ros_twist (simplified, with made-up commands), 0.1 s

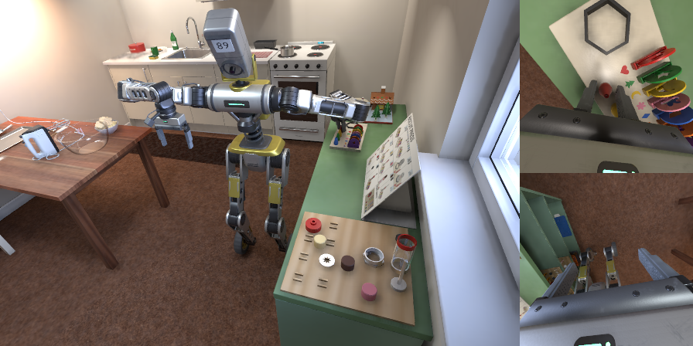R 373 -155 306, 0 0 -100, 0 -100 0, 110. L -337 415 42, -18 19 -97, 72 69 0, 34. Base. Camera 1161 509 831, -75 -31 -59, -32 94 -10

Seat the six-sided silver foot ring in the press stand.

right_twist: {linear: {x: 0.000, y: 0.000, z: 0.000}, angular: {x: 0.00, y: 0.00, z: 0.00}}
right_gripper: {position: 0.110}
left_twist: {linear: {x: 0.005, y: 0.000, z: 0.137}, angular: {x: 0.00, y: 0.00, z: 0.00}}
left_gripper: {position: 0.034}
cmd_vel: {linear: {x: 0.000, y: 0.000}, angular: {z: 0.00}}
